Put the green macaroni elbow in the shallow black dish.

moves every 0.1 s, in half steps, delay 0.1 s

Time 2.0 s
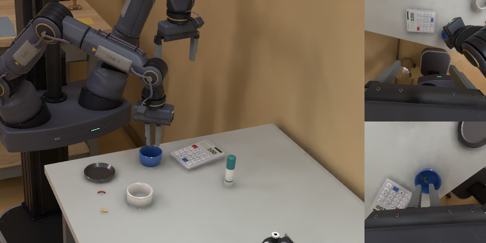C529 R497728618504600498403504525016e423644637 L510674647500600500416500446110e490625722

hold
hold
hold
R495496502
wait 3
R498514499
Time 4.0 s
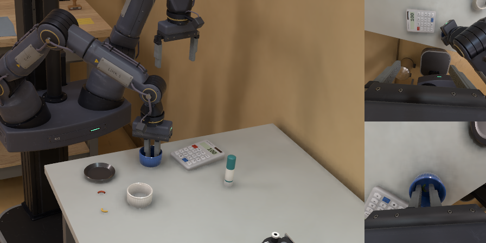C529 R497742618504600499404504526016e426648635 L510674647500600500416500446110e490625722

hold
hold
R497500501500500500497
hold
R497500501500500500497
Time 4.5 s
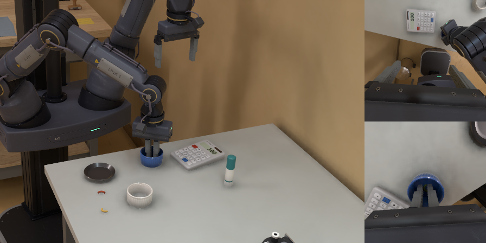C529 R497742618504600499404504526010e426648635 L510674647500600500416500446110e490625722

hold
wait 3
R497486501
R497470501
R500454500
R496446499
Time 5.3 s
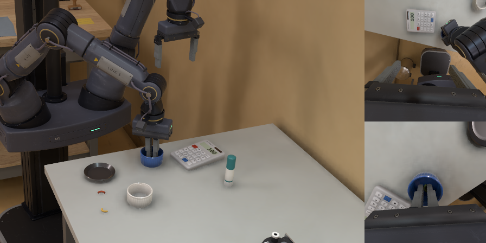C529 R497739618504600499404504526008e426647635 L510674647500600500416500446110e490625722

R481444493e472480496
R462448481
R436468467
R418484456501500503500
R408494450
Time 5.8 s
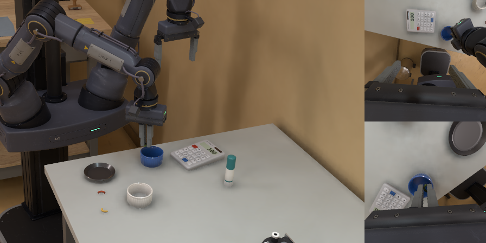C529 R490727614504600499404504526008e417641634 L510674647500600500416500446110e490625722

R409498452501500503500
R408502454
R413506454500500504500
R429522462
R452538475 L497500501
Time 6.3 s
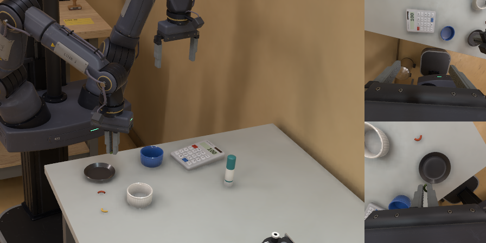C529 R466727601502600499403502526008e400635630 L510674647500600500416500446110e490625722

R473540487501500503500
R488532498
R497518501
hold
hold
